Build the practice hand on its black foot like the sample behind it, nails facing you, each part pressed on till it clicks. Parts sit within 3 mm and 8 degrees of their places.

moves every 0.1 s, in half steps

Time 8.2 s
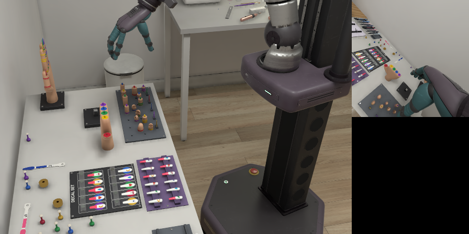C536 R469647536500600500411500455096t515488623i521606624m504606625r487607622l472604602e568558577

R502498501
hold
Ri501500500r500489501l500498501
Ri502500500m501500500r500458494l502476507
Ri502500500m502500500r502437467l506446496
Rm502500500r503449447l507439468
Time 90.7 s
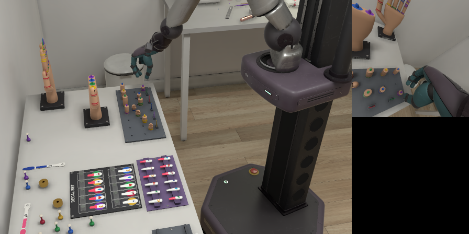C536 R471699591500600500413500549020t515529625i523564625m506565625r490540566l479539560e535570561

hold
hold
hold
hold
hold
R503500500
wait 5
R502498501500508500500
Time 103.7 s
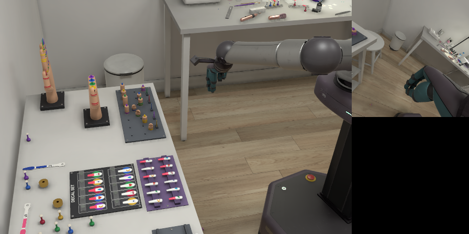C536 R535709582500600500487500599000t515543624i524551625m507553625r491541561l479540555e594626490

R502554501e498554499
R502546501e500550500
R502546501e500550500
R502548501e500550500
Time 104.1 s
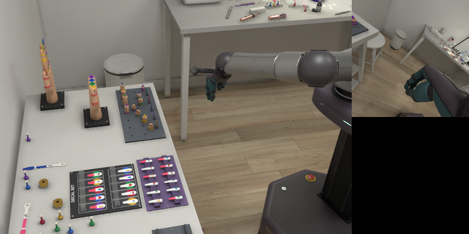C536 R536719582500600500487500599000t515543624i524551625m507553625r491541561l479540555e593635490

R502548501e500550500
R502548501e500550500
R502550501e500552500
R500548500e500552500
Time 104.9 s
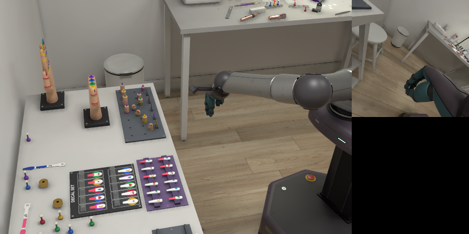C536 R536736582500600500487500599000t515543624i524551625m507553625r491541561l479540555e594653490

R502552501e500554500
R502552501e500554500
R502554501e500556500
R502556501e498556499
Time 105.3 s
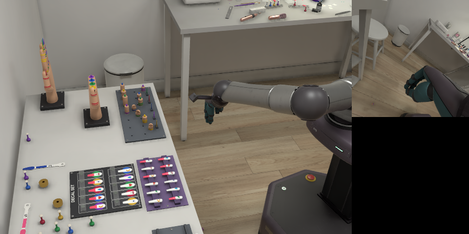C536 R536745582500600500487500599000t515543624i524551625m507553625r491541561l479540555e594662490

R502550501e500552500
R502552501e500552500
R502550501e500552500
R500550500e500552500
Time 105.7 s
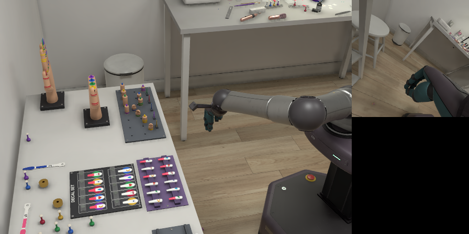C536 R536755582500600500487500599000t515543624i524551625m507553625r491541561l479540555e594671490

R499550502e500552500
R499552502e500554500
R502552501e500556500
R502552501e501556498
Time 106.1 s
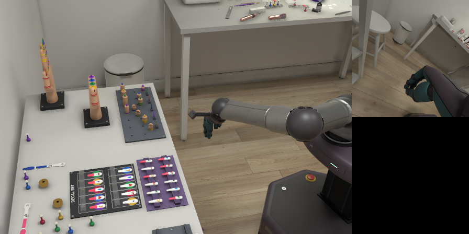C536 R535764582500600500487500599000t515543624i524551625m507553625r491541561l479540555e593680491

R502554501e500556500
R502556501e500556500
R500556500e500556500
R500556500e500558500
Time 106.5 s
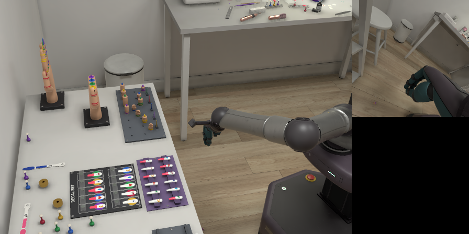C536 R536774582500600500487500599000t515543624i524551625m507553625r491541561l479540555e594690490

R500556500e500558500
R502556501e500558500
R502556501e500558500
R502552501e500556500
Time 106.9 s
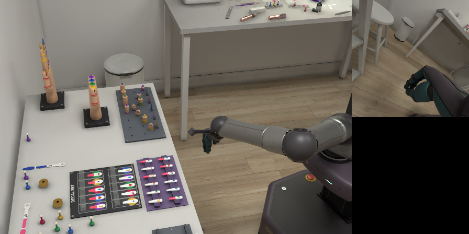C536 R536784582500600500487500599000t515543624i524551625m507553625r491541561l479540555e594700490

R502548501e501554498
R500540500e503548500
R500534500e503540500
R500526500e502528501
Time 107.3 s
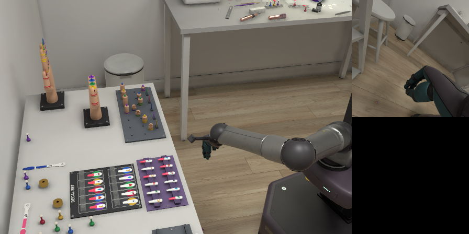C536 R536791582500600500487500599000t515543624i524551625m507553625r491541561l479540555e594708490

R502518501e500520500
hold
hold
hold
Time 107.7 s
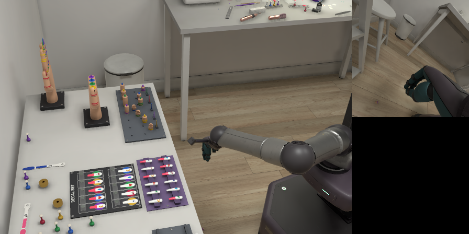C536 R536793582500600500487500599000t515543624i524551625m507553625r491541561l479540555e594711490

hold
R499508502
R499518502e498520499
R500532500e500536500
R500546500e501550498
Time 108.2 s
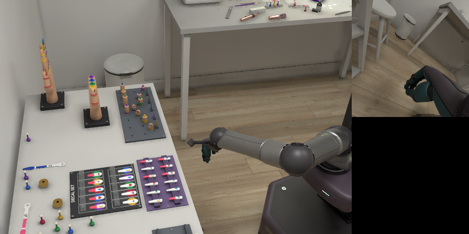C536 R536796582500600500487500599000t515543624i524551625m507553625r491541561l479540555e594714490

R502558501e497556500
R502562501e497556500
R502560501e497556500
R500556500e500554500
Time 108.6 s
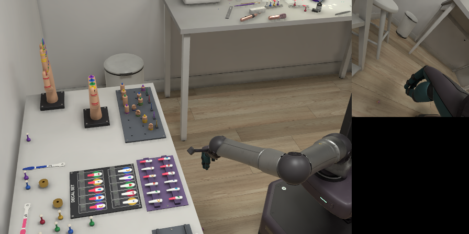C536 R536807582500600500487500599000t515543624i524551625m507553625r491541561l479540555e593723490

R500552500e500554500
R500552500e500554500
R502550501e500552500
R502548501e500552500
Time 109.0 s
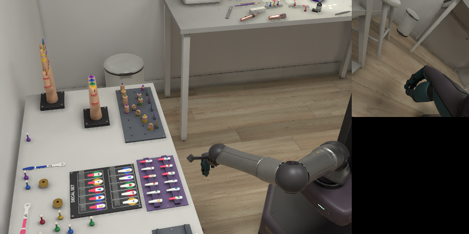C536 R536816582500600500487500599000t515543624i524551625m507553625r491541561l479540555e593732490

R502550501e500552500
R500552500e500554500
R500554500e500554500
R500550500e500554500
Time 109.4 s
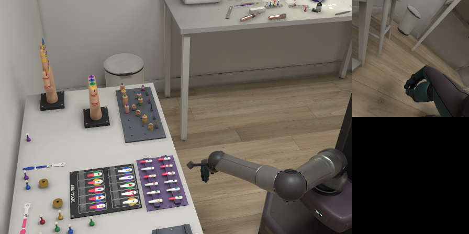C536 R536825582500600500487500599000t515543624i524551625m507553625r491541561l479540555e594742490

R500542500e503550500
R500528500e503538500
hold
hold
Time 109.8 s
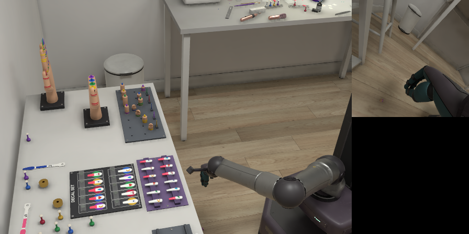C536 R536831582500600500487500599000t515543624i524551625m507553625r491541561l479540555e594748490

hold
hold
R502502501t500501500i500502501
Rt500487503i501516504m498491490
Rt500475503i498535503m498486473r499500501l500500501
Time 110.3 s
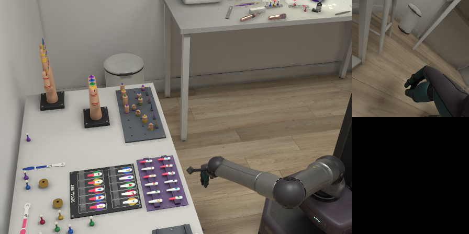C536 R536831582500600500487500599002t515537626i525561628m505547619r491541561l479540555e594748490

Rt498456500i493541499m499491459r499500502l500500502
Rt501465499i491536495m501500462r499500503
Rt501472497i493523495r500500502l500500502
Rt501484497i496511497r500500502l500500502
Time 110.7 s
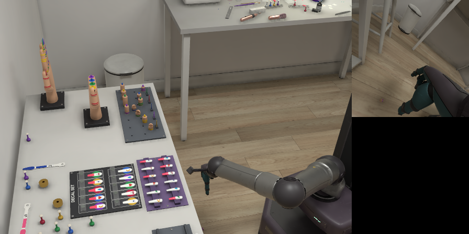C536 R536831582500600500487500599063t515495625i516604624m506543576r490541564l478540558e594748490

Rt500490498
Rm500501499
Rt500503501i500497501r500499501l501499501
R500510500500498500500t500516501i500489502
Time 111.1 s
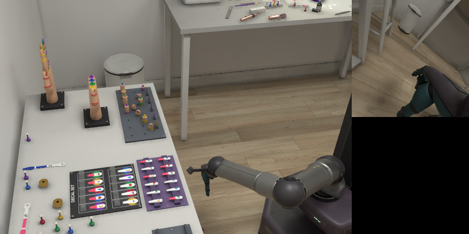C536 R536831582500600500487500599068t515491624i515604624m506544574r490541565l479539559e594748490

R500520500500496497500i500489501
R500540500501490496500i500487500
R497556500502486494500t500509500i500489500
R497574500502482491500t500513500i500488500
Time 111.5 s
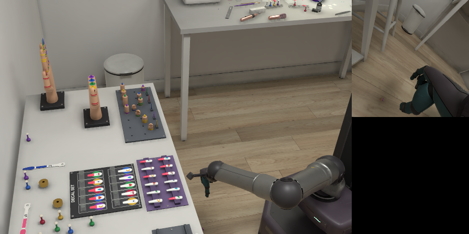C536 R535838582503600501481500598042t515508625i515587625m506544574r490540566l479539559e592750491

R499586502502480491500t500513500i500488500
R498594499503478490500t500510500i500488500
R498598499503476490500t500509500i500488500
R498600499503476490500t500508500i500488500
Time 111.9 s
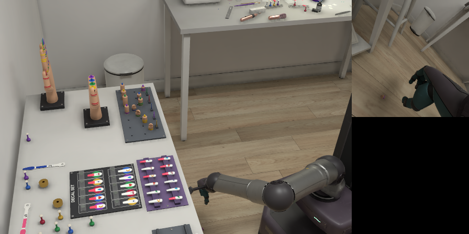C536 R535855582509600503468500595021t515522625i515572626m506544574r490540566l479539559e587756494

R500600500503476490500t500510500i500493500
R498598499504476491500t500504500i500495500
R498598499504476491500t500504500i500496500e476564512
R497592498504478491500t500503499i500494499m500500499e481566509
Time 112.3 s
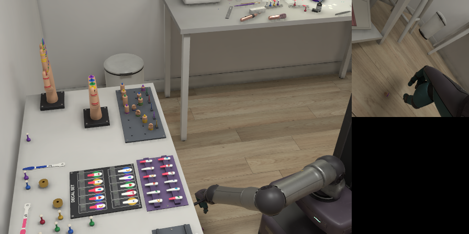C536 R535872582515599507455500589011t515528625i516565626m506544574r490540566l479539559e582765497

R498582499503480492500t500502500i500498500m500499500
R498564499504484495500m500500501
R501546498502488497500m500500501
R503528500
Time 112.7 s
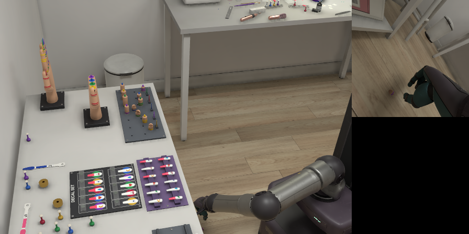C536 R535883582517598511447500585009t515530625i516564626m506544575r490540566l479539559e580774499

R500512500
hold
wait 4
R498498499
hold
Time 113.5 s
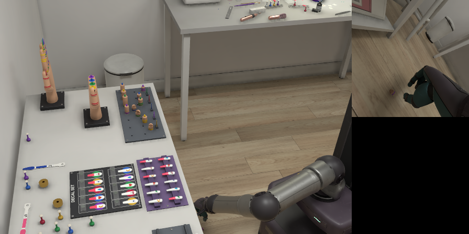C536 R535884582517598511446500584009t515530625i516564626m506544575r490540566l479539559e579775499

hold
hold
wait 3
R499504502504502495500
R497510500506502489500
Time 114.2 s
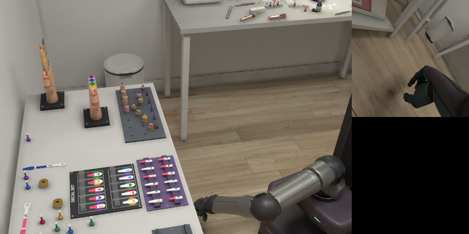C536 R535884582519597512447500585009t515530625i516564626m506544575r490540566l479539559e580776498

R494518498511504481500
R494526495515506476500
R494532495518508469500
R492536497521508465500
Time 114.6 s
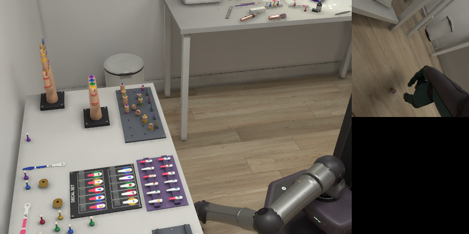C536 R534889582534592519450500587009t515530625i516564626m506544575r490540566l479539559e583790495

R492538497522508464500
R492538497520510463500
R492536497519510464500
R494532498518508466500
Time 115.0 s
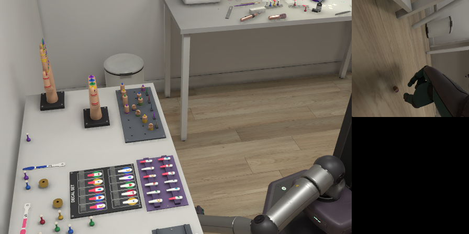C536 R534895581555579527455500589009t515530625i516564626m506544575r490540566l479539559e583805500

R496526499515506473500
R498520499510504480500
hold
hold
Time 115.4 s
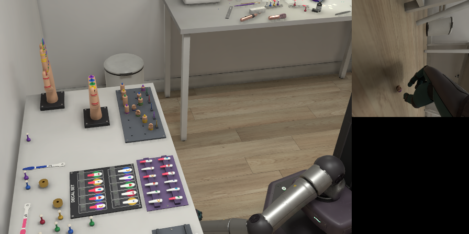C536 R534898581564571530457500590009t515530625i516564626m506544575r490540566l479539559e581812507

R500500500
hold
R500500500500500500500
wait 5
R500502497500496500500
R500508497500494500500
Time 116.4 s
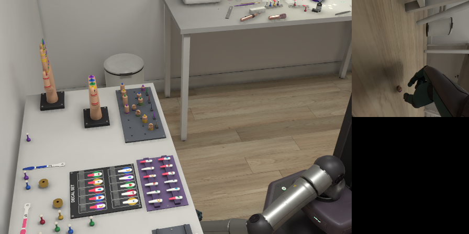C536 R533898581563571531456500590009t515530625i516564626m506544575r490540566l479539559e581812508

R501518496500492500500
R501526496
R500528497
R498526499
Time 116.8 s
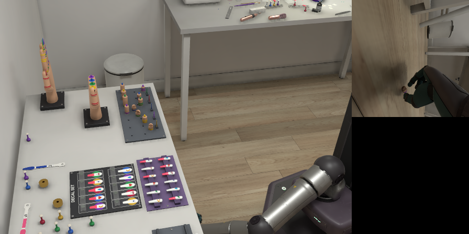C536 R533903581563571533453500588009t515530625i516564626m506544575r490540566l479539559e582814508

R500520500
R500514500e493498510
hold
hold
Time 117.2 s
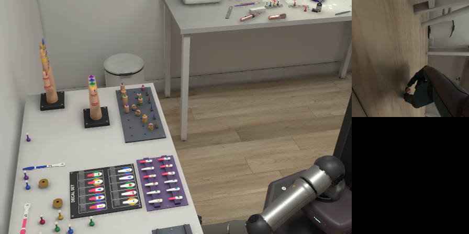C536 R533905581563571533454500589009t515530625i516564626m506544575r490540566l479539559e582815510

hold
Ri499500500
Rt500500499
hold
Rt500506500i501494500
Rt500504500
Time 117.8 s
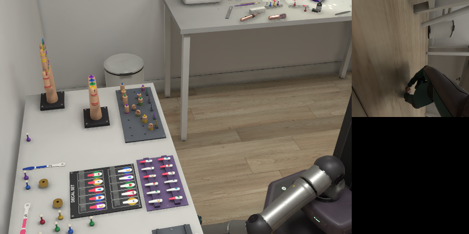C536 R533905581563571533453500588006t515532624i515562626m506544575r490540566l479539559e581815510

Rt500504500i501493500
Ri500495498
Rt500506498i501492497m500500498r500500499l500500499
Rt501508498i501492497m500500497r500500497l501500497
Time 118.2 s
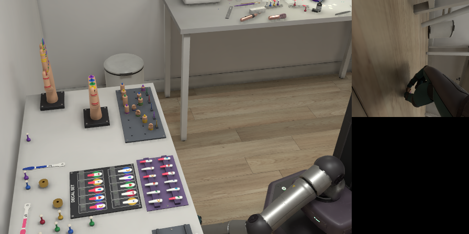C536 R533905581563571533453500588003t515533624i516558625m506544574r490540565l479539559e581815510

Rt501505499i501496499
Rt501504499m500500497r500500497l501500497
Rm500500497r500501497l500501498
Ri500497499m500500497
hold
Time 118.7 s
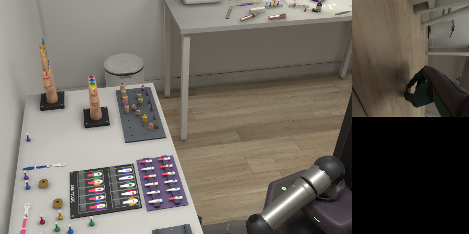C536 R533905581563571533453500589003t515533624i516558625m506544570r490541561l479540555e581815510

hold
R500486500
R500472500
R503448500498500503500
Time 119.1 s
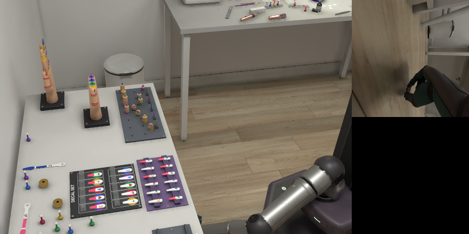C536 R533903581563571533453500588003t515533624i516559625m506544569r490541561l479540555e581814509

R506430499494500508500
R510414500492500514500
R514404501491500518500
R517400500490500520500e520408440
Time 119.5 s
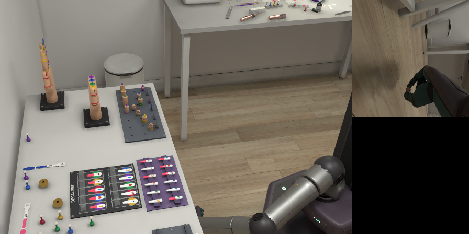C536 R534890581557576530453500588003t515533624i516559625m506544569r490541561l479540555e582801500

R518398499488500523500
R520398500488500523500
R520398500488500523500
R520400500488500523500
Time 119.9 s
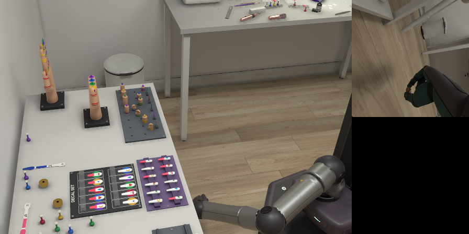C536 R537873580546586524453500588003t515533624i516559625m506544569r490541561l479540555e585783492

R520400500488500523500t501505499i501495499m500500499r500501499l500501499
R522400501488500523500t501506498i501494498m500500498
R522400501488500523500t501507498i501493498m500500497r500501498l500501498e529386494
R522400501488500523500t500504499i500496499e533388499
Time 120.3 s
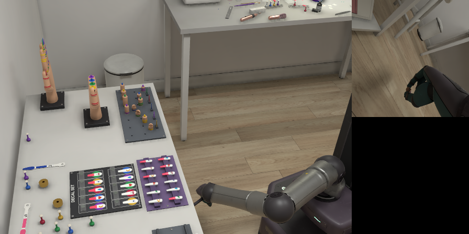C536 R540855580533593517453500588003t515533624i516558625m506544567r490542560l478541554e589763490

R520400500488500523500i500497499m500500499l501500500e538388506
R520400500488500523500m500500501r500500501e541390512
R519404501488500523500l500499501
R519410501489500522500
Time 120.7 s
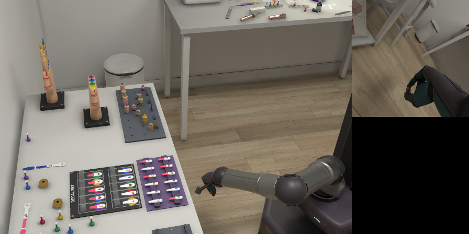C536 R543838580519598510453500588003t515533624i516559625m506544567r490542560l479541554e596743491

R516422502489500519500
R513438499491500516500
R510454500494500511500
R507474500
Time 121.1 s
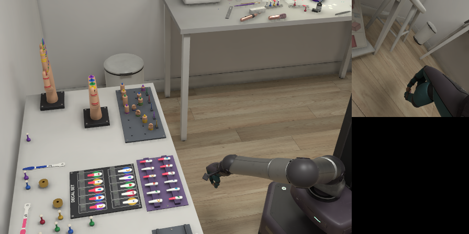C536 R545827579509599505453500588003t515533624i516559625m506544567r490542560l478540554e603730495

hold
R500496500499500502500
hold
hold
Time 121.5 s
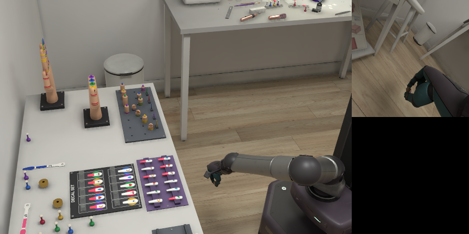C536 R545825579508600504453500588003t515533624i516559625m506544567r490542560l478540554e605728495

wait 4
R502498501
R502494501
R502486501e498490499
R500478500e497482498
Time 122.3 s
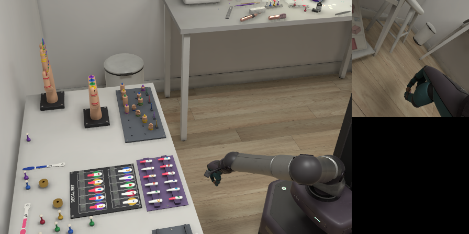C536 R545824579508600504453500588003t515533624i516559625m506544567r490542560l478540554e605728495

R500470500e496472499
R500464500e497464500
R499456502e499456502
R500448500e502450501
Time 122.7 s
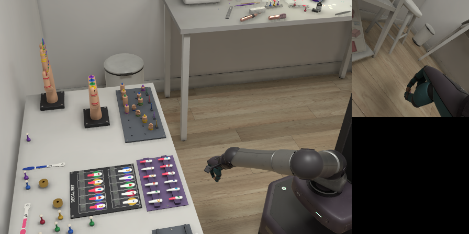C536 R545817579508600504453500588003t515533624i516559625m506544567r490542560l478540554e604722495

R502440501e503446500
R502434501e506442499
R502438501e503446500
R500442500e501448498
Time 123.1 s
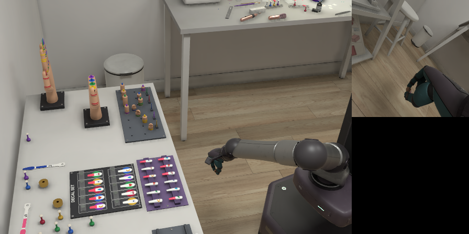C536 R545806579508600504453500588003t515533624i516559625m506544567r490542560l478540554e605712495

R500448500e498448499
R499446502e499446502
R500448503e499448502
R500448503e500450500
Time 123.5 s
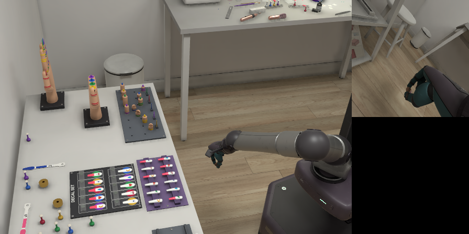C536 R545797579508600504453500588003t515533624i516559625m506544567r490542560l478540554e605703495

R502450501t502504499m500500501r500499501l501500501e500452500
R500452500e500452500
R500452500e500452500
R500452500e498452499
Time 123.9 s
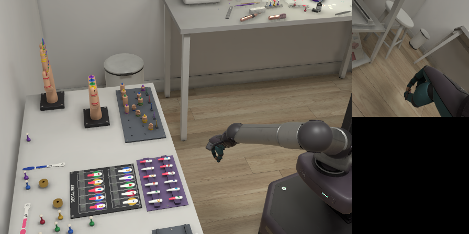C536 R545789579508600504453500588003t516533624i516559625m506544568r490541561l479540555e605694495

R502448501e498450499
R502448501e498448499
R502444501t500503499e500446500
R500446500e500446500
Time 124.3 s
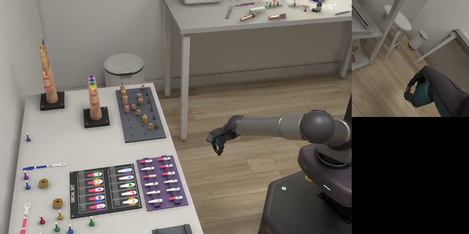C536 R545779579508600504453500588003t516533624i516559625m506544568r490541561l479540555e605685495

R500444500e500446500
R500446500e500448500
R502448501e500450500
R502450501e500450500
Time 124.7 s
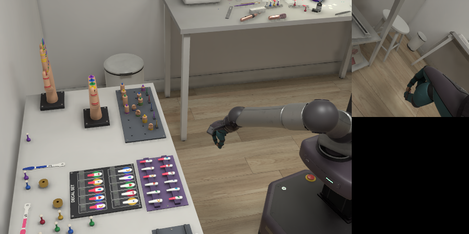C536 R545770579508600504453500588003t516533624i516559625m506544568r490541561l479540555e605676495

R502450501e497450500
R502446501e497448500
R500444503e497446500
R500444503e500446500
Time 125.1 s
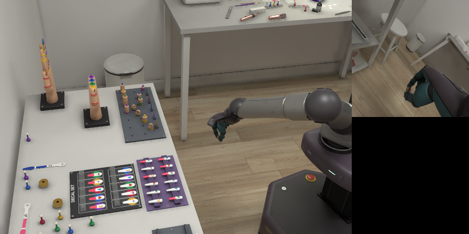C536 R545761579508600504453500588003t516533624i516559625m506544568r490541561l479540555e605666495

R500448500e500448500
R500448500e500450500
R500448500e500450500
R502446501e500450500
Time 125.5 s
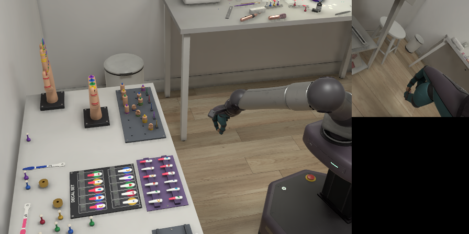C536 R545752579508600504453500588003t516533624i516559625m506544568r490541561l479540555e605657495

R502448501e500448500
R502446501t499504499e500448500
R502450501e497450500
R502446501e498448499
